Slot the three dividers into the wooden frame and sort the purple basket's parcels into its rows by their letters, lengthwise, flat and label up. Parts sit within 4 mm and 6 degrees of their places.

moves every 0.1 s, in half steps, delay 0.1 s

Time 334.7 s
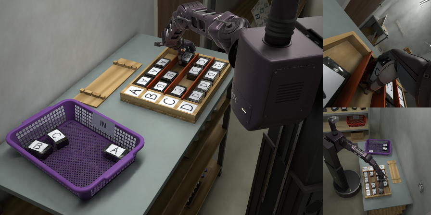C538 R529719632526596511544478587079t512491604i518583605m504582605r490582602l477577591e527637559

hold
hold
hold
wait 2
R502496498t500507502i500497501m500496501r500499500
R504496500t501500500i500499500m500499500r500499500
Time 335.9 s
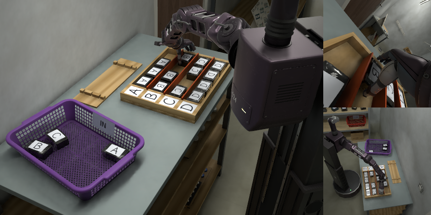C538 R529719633526596511544478587081t512484600i518589604m503591604r489590601l477583588e527639558

R502450496t501501501m500502499l499508495e534448522
R500426496l499502498
R501414494500500500500i500504498
R501420494
R500438496
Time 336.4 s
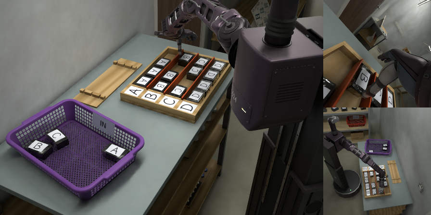C538 R529705634526596511544478587081t513484601i518591603m503595602r489595599l476592582e536627563

R500466496
hold
R498498496
hold
hold
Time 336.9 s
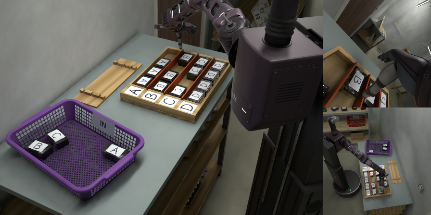C538 R529699634526596511544478587081t513484601i518591603m503595602r489595599l476593582e543622564

hold
hold
R500500496
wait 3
B501501500
B507507500
B517518500
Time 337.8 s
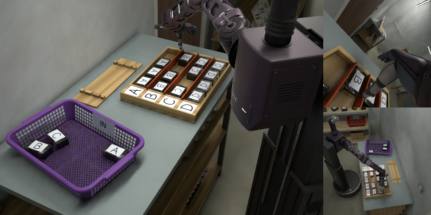C538 R529700634526596510544478587081t513484601i518591603m503595602r489595599l476593582e542622564

R497496492 B526529500
B530534501
B528531501
B518520500
hold
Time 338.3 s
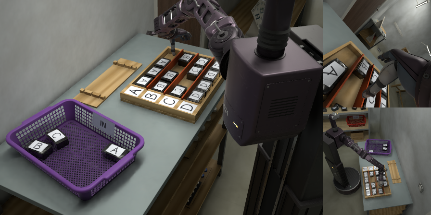C538 R520699617526596511544478587081t513484601i518591603m503595602r489595599l476593582e534622548

hold
hold
hold
hold
hold
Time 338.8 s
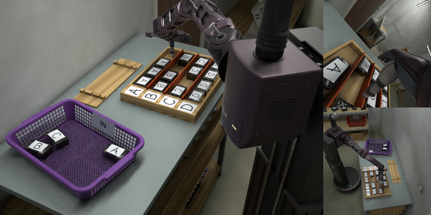C538 R520700617526596510544479587081t513484601i518591603m503595602r489595599l476593582e533623546

hold
hold
hold
hold
hold
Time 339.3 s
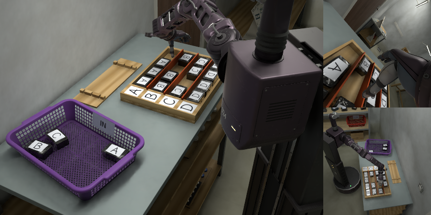C538 R520700616526596510544478587081t513484601i518591603m503595602r489595599l476593582e533623546

R480498480500494500500
R458500463500486502500
R428502438498476504500
R410502420498470504500
R393502406498466504500
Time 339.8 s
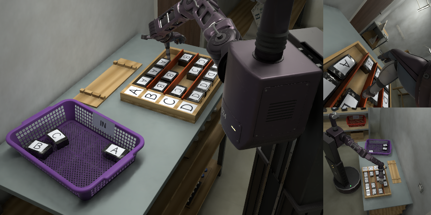C538 R513700610524596512538479590081t513484601i518591603m503595602r489595599l476593582e534621546

R386502402498464504500
R384504401495462506500
R384504399495462506500
R388504398495462506500
R388504396496462504500
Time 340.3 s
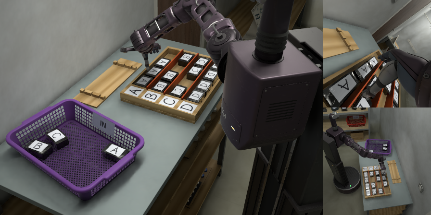C538 R484701586516597516508483598081t513484601i518591603m503595602r489595599l476593582e529622546

R390504398494462503500
R390504396494462503500
R394504396494462503500
R395504392494462503500
R395504390494462503500
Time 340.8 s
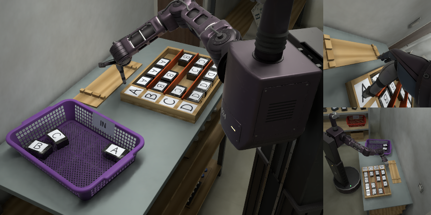C538 R461702565509598516481486597081t513484601i518591603m503595602r489595599l476593582e520627543

R397502389494462501500e433524467
R401504389496462502500e434518463
R401502385494462501500
R406504384494462501500
R410502380494462501500
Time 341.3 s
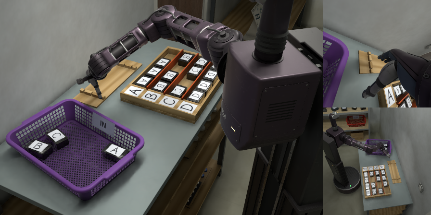C538 R436703539504599513452490587081t513484601i518591603m503595602r489595599l476593582e505633535

R414504378494462501500
R416502377494462501500
R419504375494462501500
R421502373494464499500
R421504373494464499500
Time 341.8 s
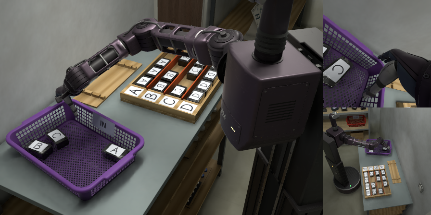C538 R415704511500600508428494569081t513484601i518591603m503595602r489595599l476593582e490638521

R423506375494464499500e443512410
R429516388494466499500
R441530407496472500500
R464546442498482502500
R483552470
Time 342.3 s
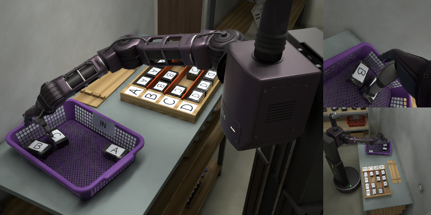C538 R398707484500600504412498547081t513484601i518591603m503595602r489595599l476593582e477642500

R497536492500498502500
R502516498
hold
hold
hold
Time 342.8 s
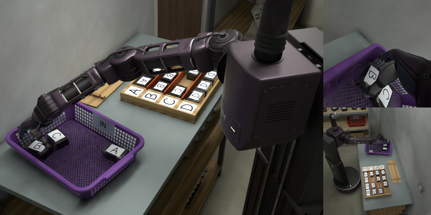C538 R395714480499600504410498543081t513484601i518591603m503595602r489595599l476593582e476647493

hold
hold
R504498502
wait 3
R504516500500498500500
R504534502500498498500
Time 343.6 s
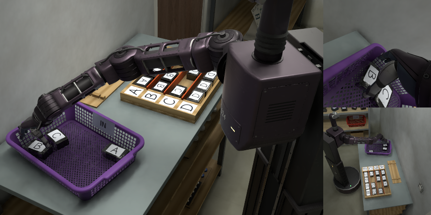C538 R395714481499600504410498543081t513484601i518591603m503595602r489595599l476593582e476647494

R504546502
R502540500
R502526498
hold
hold
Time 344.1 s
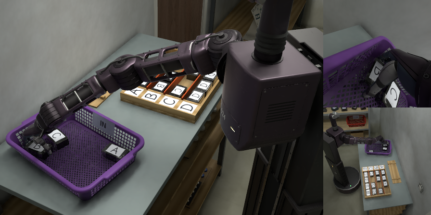C538 R395723481500600503409499542081t513484601i518591603m503595602r489595599l476593582e476651489

hold
Rt500504502i500493502m500495503r500495503l500495504
Rt500506503
Rm500495502r500495502
Rt500506502i500499500m500494501r500494501l501496502
Rt500501500i500504499m500495500r500495500
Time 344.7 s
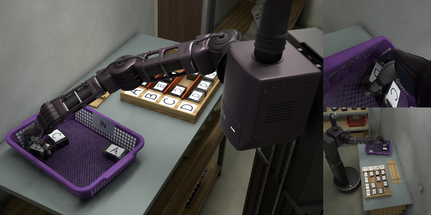C538 R395723481500600504409499543081t513488603i517583606m503590605r489590602l476588586e476652489

Rm500495500r500495500
Rm500495500r500496500l500501500
Rm500495500r500495500
Rm500495500r500495500
Rm500495500r500495500l500498501
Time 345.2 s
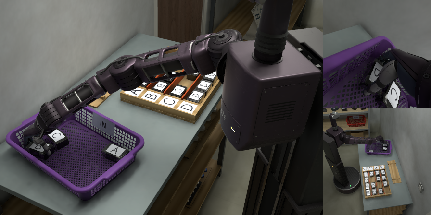C538 R395723481500600504410499543081t513488603i517587605m504582605r490582602l477587586e476652489

Rt499511503i500499500m500499500r500500499l500493503
Rt499517504i500496501m500499500r500499500l500494503
Rt500523504i500493502m500498500r500498500
Ri500494502m500494500r500495501
R502496500t500518502m500492500
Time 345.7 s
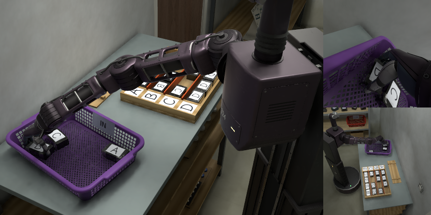C538 R396723481500600503409499542079t513492604i517585606m503583605r489583602l477581589e476652489

R502482500t499517502
R504460500
R509426507500502502500r501495501e502452557
R522400520498506502500
R546396545496516502500
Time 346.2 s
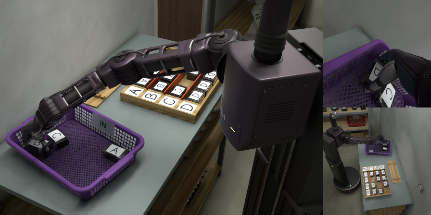C538 R396717481500600504410498543079t514493604i517584606m503583605r489582602l477580590e476648494

R567408567494524503500
R587436588494532503500t497517502
R596462599493534505500
R604484605493536505500
R604492605493536505500
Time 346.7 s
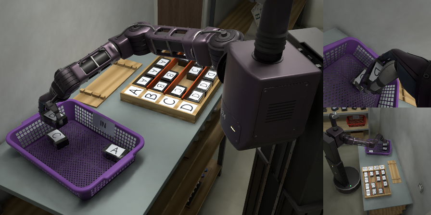C538 R411699497497600499420498559079t513492604i517584606m503583605r489582602l477580590e487637519

R605496608491538505500
R606496606493538505500
R605496608493538505500
R604494605495538508500
R604494605495538508500
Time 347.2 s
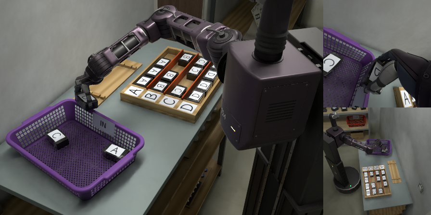C538 R434698522491599496440498580079t512492604i517584606m503583605r489583602l477580590e509631537

R604494603495536508500
R604496603495536508500
R604496603497536508500e588460523
R602496603499538508500e589466517
R602494603499538508500
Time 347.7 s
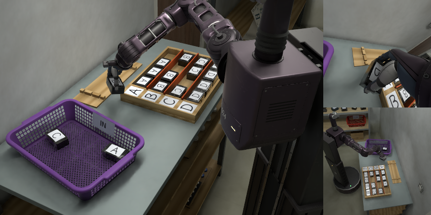C538 R458697547482598496467498594079t512492604i517584606m503583605r489583602l477580590e530621546

R602496603499538508500t500516502m501492500
R602496603499536508500
R602496603499536510500
R602494601501536510500
R602494601501538508500
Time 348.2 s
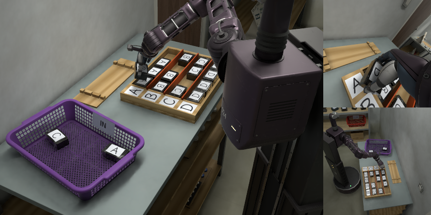C538 R482696571474597501497498600079t513492604i518584606m504582605r490582602l477580590e548614547

R600494599501536508500
R598496601501536508500
R598496601503536508500
R594496596505536509500
R589494590505534509500
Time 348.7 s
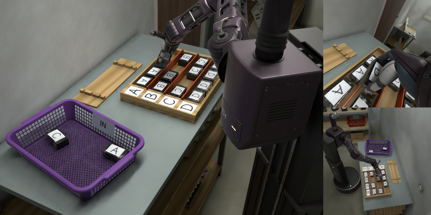C538 R505696596469595510526499596079t513492604i518584606m504582605r490582602l477580590e559610545

R571494572503528506500
R551496550502520502500
R526496525502510500500
R509498507502504500500
hold
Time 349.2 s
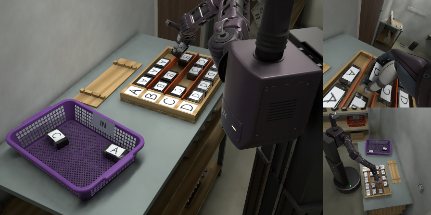C538 R521695612467593518545499589079t513492604i518584606m504582605r490582602l477580590e561611545

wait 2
R498498498
hold
R498488498e502496500
R498470496e502480500
R500454496e502464500
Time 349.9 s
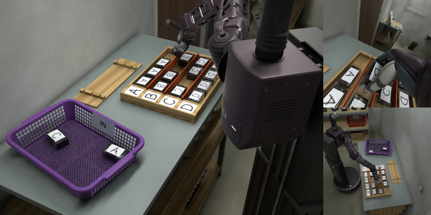C538 R521695613467593519545498589079t513492604i518584606m504582605r490582602l477580590e561611545

R498450496e498456500
R498456496e496460502
R498474496e494474503
hold
R498498498
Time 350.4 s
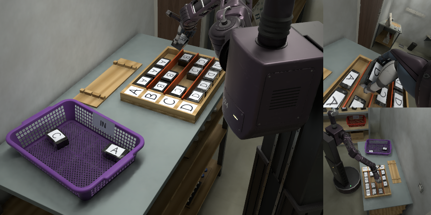C538 R521685612467593519545498589079t513492604i518584606m504582605r490582602l477580590e562602545

hold
hold
hold
R498520496
R498548498
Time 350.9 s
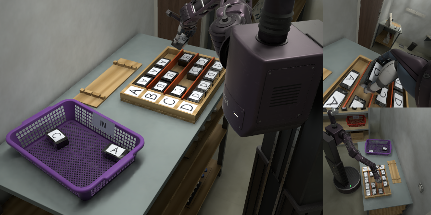C538 R521685612467593519545498589079t513492604i518584606m504582605r490582602l477580590e562602545

R498582500
R498598500
R498586500e465568504
R498562500e504578496
R500538498e525568491
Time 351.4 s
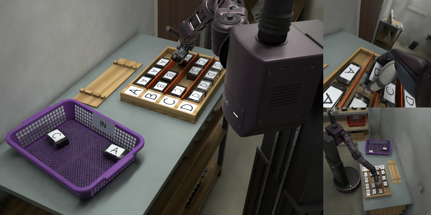C538 R521704613467592519545498589079t513492604i518584606m504582605r490582602l477580590e555614547

R503520494e521546492
Re502516498
hold
hold
hold
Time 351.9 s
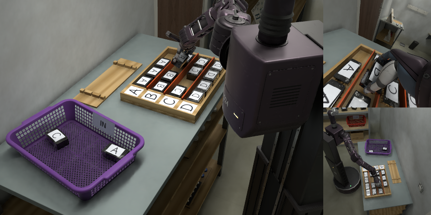C538 R521708613467593519545498589079t513492604i518584606m504582605r490582602l477580590e559623545

hold
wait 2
R499498494i499495501m501493501
R497498494
hold
hold
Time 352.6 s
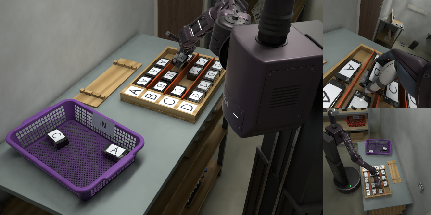C538 R521708613467593519545498589078t513492604i517584606m504582606r490582602l477580590e559623545

R502514496498502502500e511530493
R507530495497502506500e526558485
R507542493e529580477
R505540494e517576476
R501528494e504552484
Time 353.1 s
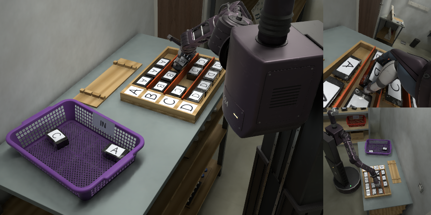C538 R522713612465592518546500589078t513492604i517584606m504582606r490582602l477580590e563631543

hold
hold
R498498498
hold
hold
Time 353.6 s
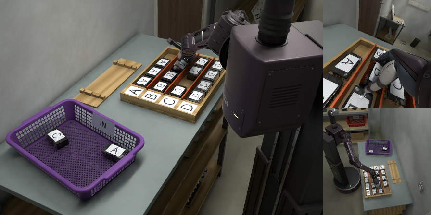C538 R522716612465592518546500589078t513492604i517584606m504582606r490582602l477580590e564637541

hold
Rt500514502i500496501m500493500
Rt500506501i500498500m500497500r500498500
Rt500499500i500501500m500501500r500501500l500501500
Rt500498500i500503499m500503500r500503500l500502499
Rt500496499i500505498m500505500r500504500l500504498
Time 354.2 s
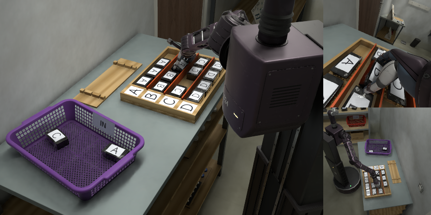C538 R522716612465592518546500589080t513491603i517584606m504583606r489583602l477581590e564637541

Rt500495498i500505498m500507499r500508499l500506497
Rt500497499i500505498
Rt499500500l500504498
R498498496l499504498
R493486491500498500500e506500499
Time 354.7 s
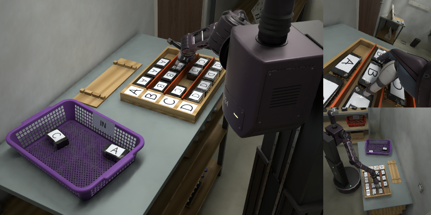C538 R522716612465592518546500589081t513486602i517587605m504590605r489591601l477586587e564637541

R486474482500496500500i501504498e516496498
R466470462500490498500e518492498
R444478442498484496500e508492501
R420486419499476494500
R405488406497472492500
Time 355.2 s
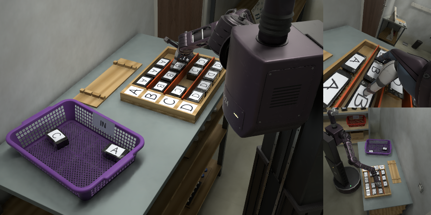C538 R516712607465592516541500591081t512488602i518587605m504591605r489592601l476589585e567636541

R398488399497470492500
R398488397497468492500
R396488395499468492500e448486515
R398488397499468492500e432476519
R398486399499470492500e397440525
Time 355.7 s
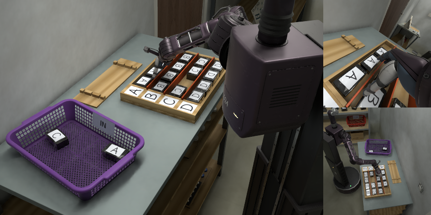C538 R494709584469595506518499598081t512488602i518587605m504591605r489592601l476589585e561634543

R400488399499470492500e375424521
R402488399499470490500e364428508
R400490397499468490500e368448494
R398488397501468490500e375464483
R399490393501470492500e386480472
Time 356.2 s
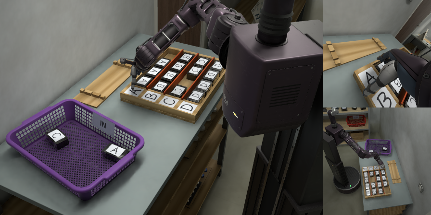C538 R471706561475597500493499600081t512488602i518587605m504591605r489592601l476589585e534620546

R398486395501470492500
R398486395501470492500
R398488397503468492500
R400488397503468492500
R398488395503468492500
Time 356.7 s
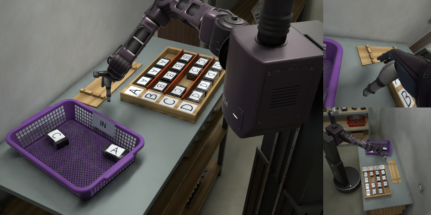C538 R445704534483598495466499594081t512488602i518587605m504591605r489592601l476589585e503616535

R400488395505470492500e433530445
R400488395505470492500e438540441
R402488397505470492500e437532433
R404486399505470494500e430514420
R409486404504472496500e434510417
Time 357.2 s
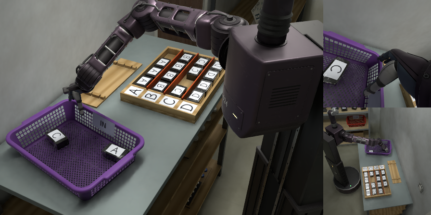C538 R423702512491599495446499584081t512488602i518587605m504591605r489592601l476589585e490621523

R424488420504476496500e448508424
R444490440504482498500
R468494464502488500500
hold
hold
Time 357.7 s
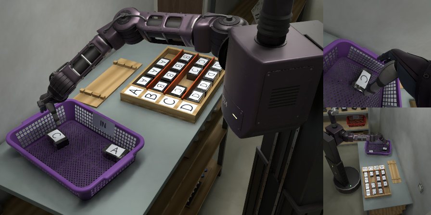C538 R407700495495600497432498573081t512488602i518587605m504591605r489592601l476589585e478622507

hold
hold
hold
R504498500
R506500501
hold
